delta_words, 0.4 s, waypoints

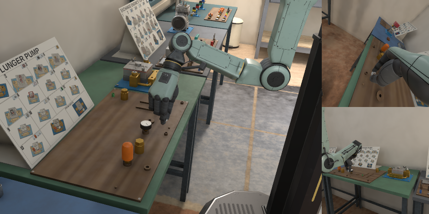R 46 590 999, -1 100 -1, -45 -1 -90, 3, tips 19 40 149, 21 69 151, 8 54 78, -13 51 69. Base. Camera 1458, 3 48 88, 100 -6 0

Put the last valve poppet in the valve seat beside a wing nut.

R left 47 up 26 away 135 cw 7 close 3t501508498i501492498m500500500r500500500 B500500500
